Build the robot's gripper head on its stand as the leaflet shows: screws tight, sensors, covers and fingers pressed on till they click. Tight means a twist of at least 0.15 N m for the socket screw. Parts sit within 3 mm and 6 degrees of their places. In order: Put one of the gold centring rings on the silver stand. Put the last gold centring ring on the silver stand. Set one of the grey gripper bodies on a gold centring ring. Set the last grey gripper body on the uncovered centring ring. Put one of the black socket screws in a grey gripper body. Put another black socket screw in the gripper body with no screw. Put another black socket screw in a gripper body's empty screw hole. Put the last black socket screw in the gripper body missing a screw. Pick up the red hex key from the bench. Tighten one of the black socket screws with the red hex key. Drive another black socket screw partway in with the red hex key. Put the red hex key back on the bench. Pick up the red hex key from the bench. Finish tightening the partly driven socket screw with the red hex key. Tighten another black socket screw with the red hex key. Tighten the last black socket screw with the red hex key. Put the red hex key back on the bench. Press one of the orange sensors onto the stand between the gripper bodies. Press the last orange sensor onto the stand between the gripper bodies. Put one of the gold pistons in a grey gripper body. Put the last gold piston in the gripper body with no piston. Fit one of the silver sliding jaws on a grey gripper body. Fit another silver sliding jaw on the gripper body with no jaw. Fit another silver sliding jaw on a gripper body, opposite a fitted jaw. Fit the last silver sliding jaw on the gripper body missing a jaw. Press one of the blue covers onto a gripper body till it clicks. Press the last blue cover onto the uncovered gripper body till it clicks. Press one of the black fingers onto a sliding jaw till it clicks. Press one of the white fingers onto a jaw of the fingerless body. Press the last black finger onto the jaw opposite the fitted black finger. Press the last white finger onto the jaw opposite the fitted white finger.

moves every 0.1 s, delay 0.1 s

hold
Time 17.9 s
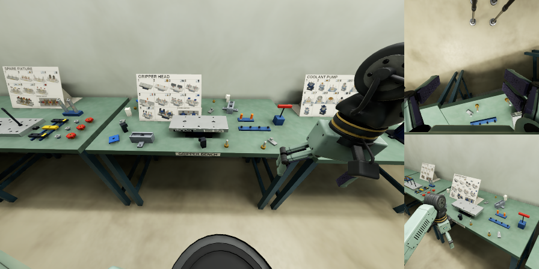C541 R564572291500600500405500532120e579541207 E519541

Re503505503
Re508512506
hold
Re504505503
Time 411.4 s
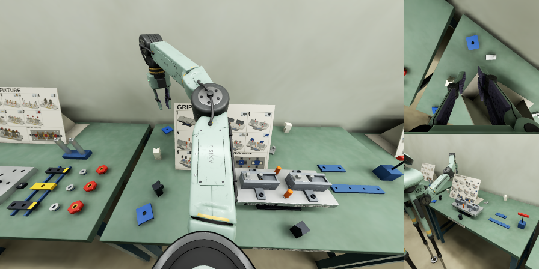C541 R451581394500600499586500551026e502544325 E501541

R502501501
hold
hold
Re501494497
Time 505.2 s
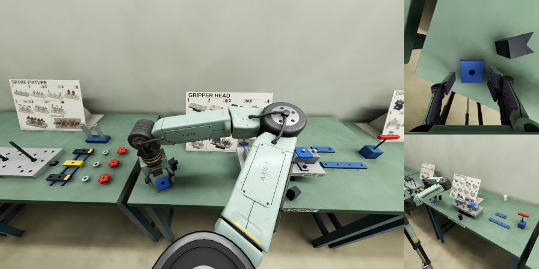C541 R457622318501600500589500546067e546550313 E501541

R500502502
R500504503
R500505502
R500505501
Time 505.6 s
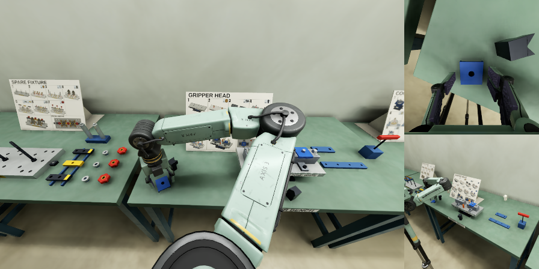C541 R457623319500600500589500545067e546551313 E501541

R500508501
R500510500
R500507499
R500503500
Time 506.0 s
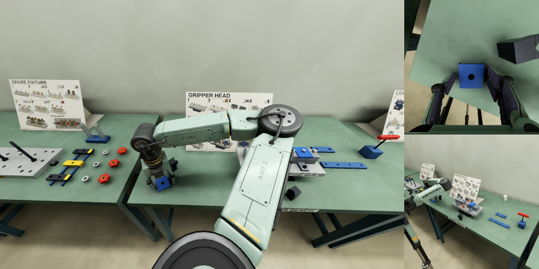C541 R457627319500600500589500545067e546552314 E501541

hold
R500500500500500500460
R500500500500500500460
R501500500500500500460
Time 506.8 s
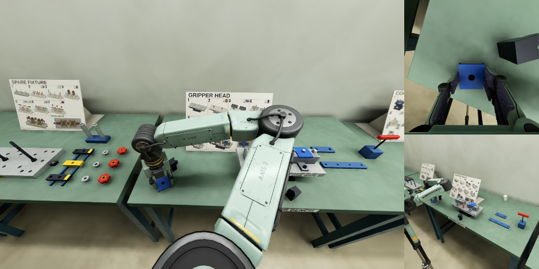C541 R457627319500600500589500545051e547552314 E501541

R500500500500500500490
R500499500
R500496500
R500493500
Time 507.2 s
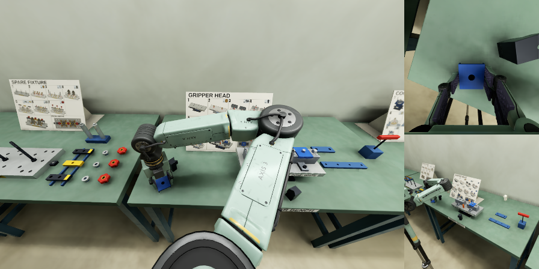C541 R457627319500600500589500545050e546552314 E501541

R500489500
R500487500
R500488500
R500492501
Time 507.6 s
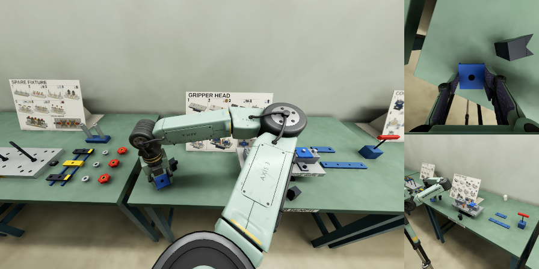C541 R457622319500600500589500546050e547550313 E501541

R500496500
hold
hold
hold
R506497501500498500500
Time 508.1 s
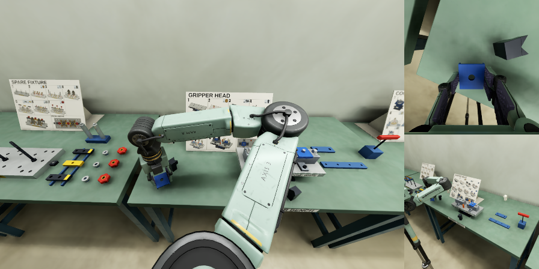C541 R457621319500600500589500545050e547549312 E501541

R514494503500496500500
R525490505500493500500
R535486507500489500500
R544483509499486500500
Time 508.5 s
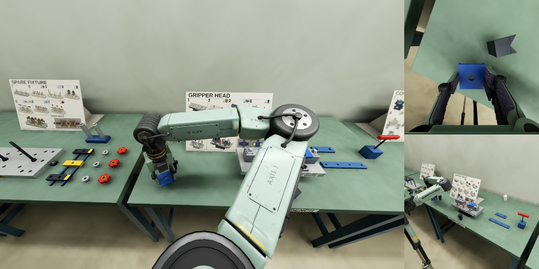C541 R465617320500600500585500553050e557550305 E501541

R549481509499485499500
R552480510500485499500
R552480510500485499500e531513464
R552480510500484499500
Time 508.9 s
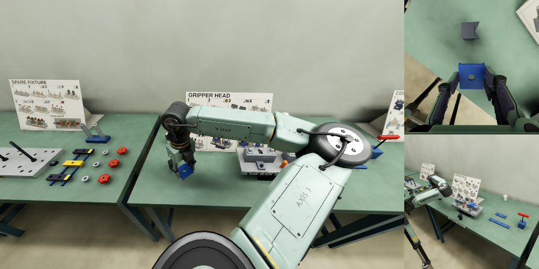C541 R486609324499600500571500570050e572555289 E501541

R552480510500484499500
R551480510500485499500e517493462
R552479510499484499500e513486462
R551479510500484499500e509484464
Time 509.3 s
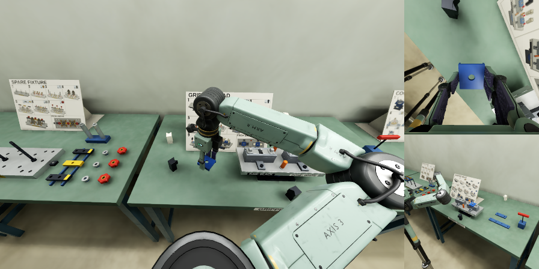C541 R506601328499600500555500583050e579556276 E501541

R552480511500484499500e508492470
R553482510500484499500e506492472
R552486510500484500500e503491476
R552491510500484499500e503497481
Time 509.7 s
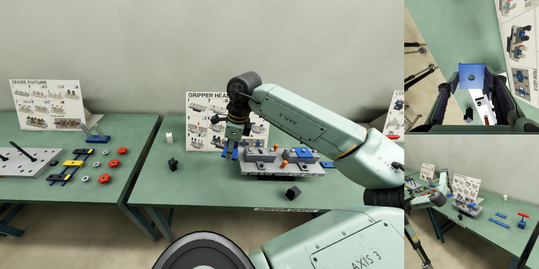C541 R528593332499600500534500594050e582552263 E501541

R553495511500484499500e502495482
R548500510500486499500e501496488
R539503508501488499500e502503493
R527505506501491499500
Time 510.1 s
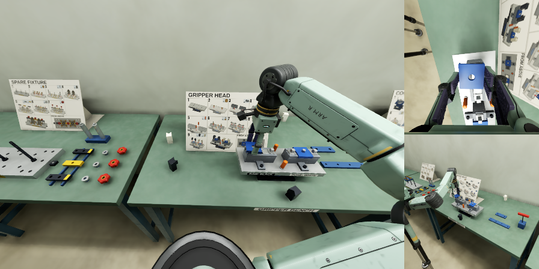C541 R550590336499600499512501599050e583550255 E501541

R515504503500495499500
R507502501
hold
hold
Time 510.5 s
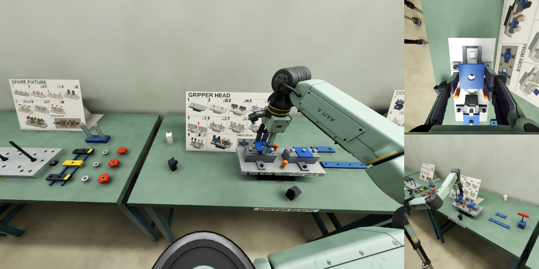C541 R559591338500600500503500600050e584552254 E501541

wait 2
R499500500
hold
R499500501
hold
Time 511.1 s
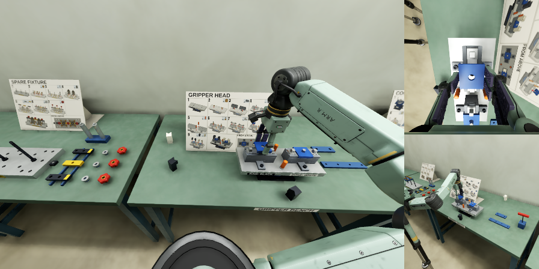C541 R558592338500600500503500600050e584552254 E501541

hold
hold
R500503500
R500506500
R500507500
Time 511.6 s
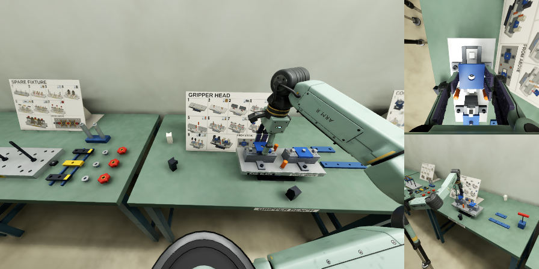C541 R558593338500600500503500600050e584553254 E501541

R500507500
R500508500
R500509500
R500509500
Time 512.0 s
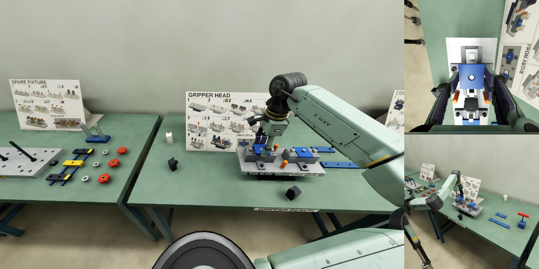C541 R558596338500600500503500600050e585554254 E501541

R500507500
R500503500
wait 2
R500504500
R500505500
R500507500
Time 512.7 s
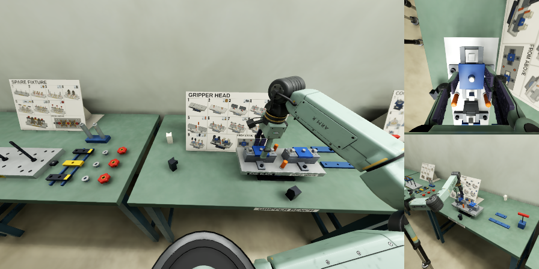C541 R558598338500600500503500600050e585555254 E501541

R500509500
hold
hold
R499505500
R499502500
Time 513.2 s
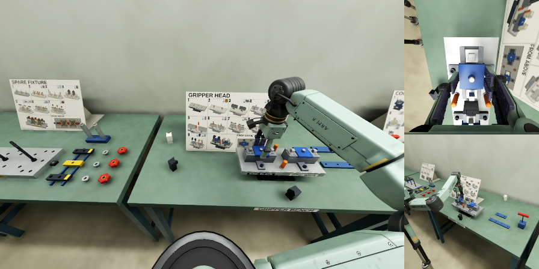C541 R558598338500600500503500600050e585556254 E501541

R499499500
R500497500
R499496500
hold
hold
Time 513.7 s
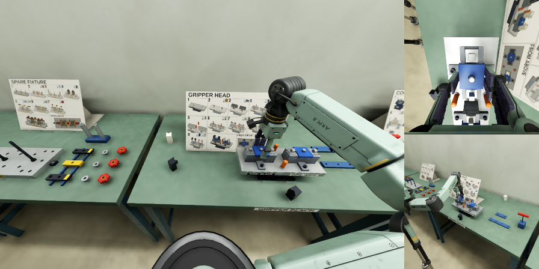C541 R558598338500600500503500600050e585555254 E501541

R499496500500500500511
hold
hold
hold
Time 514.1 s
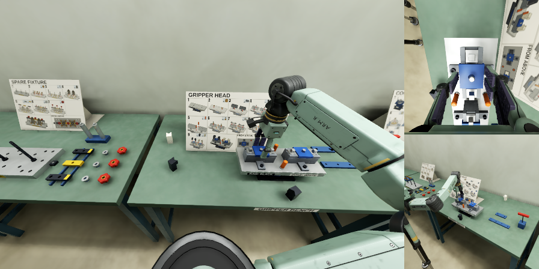C541 R558597338500600501503499600061e585555254 E501541

hold
hold
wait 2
R501500500
hold
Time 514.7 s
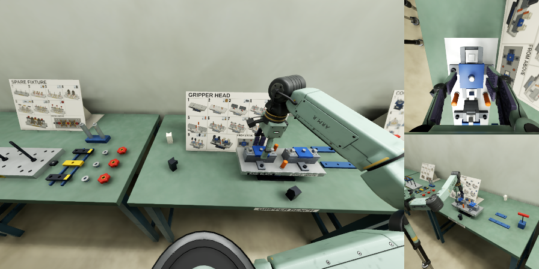C541 R558597338500600500503500600061e585555254 E501541

hold
hold
R500495500
R498489500500499500483
R490484500500497500500
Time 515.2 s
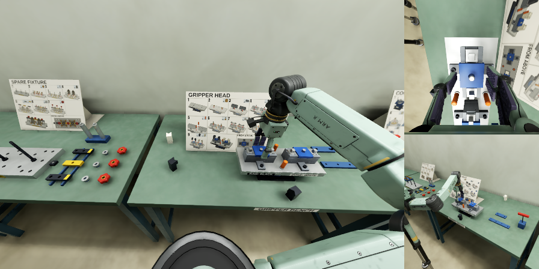C541 R558596338500600500503500600061e585554254 E501541

R481483500500495500500
R468488500500492500500
R458497500500490500500
R452504501500489500500
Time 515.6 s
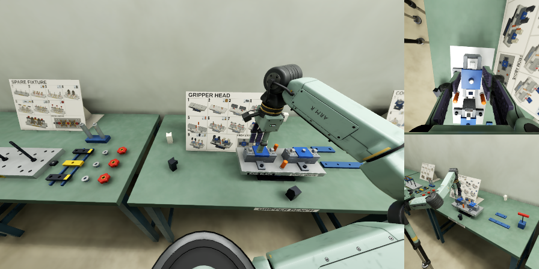C541 R548590338500600500494500600044e583551259 E501541

R448509500499487501500
R447512500499487501500
R448514500500487500500
R449514500500487500500
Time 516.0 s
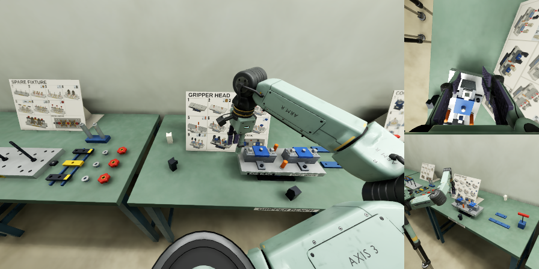C541 R528593338500600500478500597044e581550267 E501541

R448514500500487501500
R448514500500487501500
R448514500500487501500
R449513500500488501500
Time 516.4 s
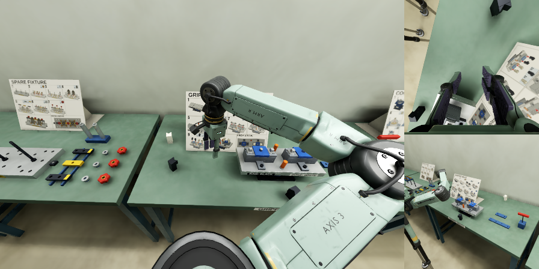C541 R506600338501600500459501591044e575551282 E501541

R448514500500487501500
R448514500500487501500
R449514500501487501500
R454512500501489500500
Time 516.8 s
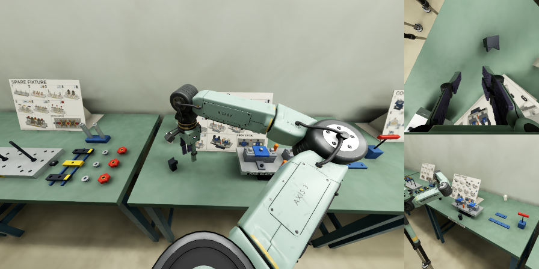C541 R483606338500600499442501582044e563552298 E501541

R461510500500491500500
R473506501500493501500
R485504500500496501500
R494502500
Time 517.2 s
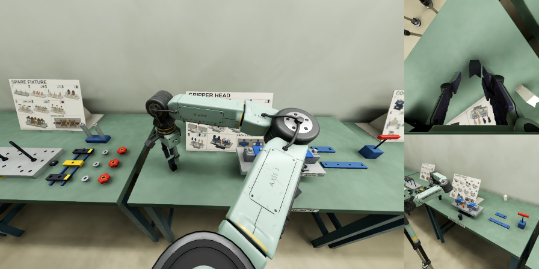C541 R466610339501600499431501572044e552552310 E501541

R498500500
hold
hold
R500505501
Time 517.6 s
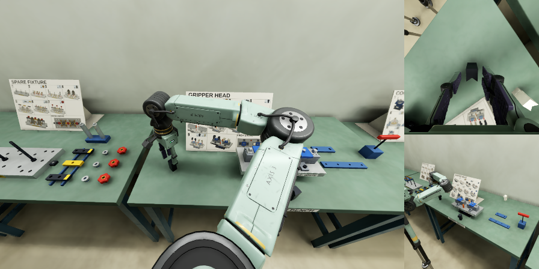C541 R465610338500600500430500572044e550553311 E501541

R500509501
R500513501
R500515500
R500516500
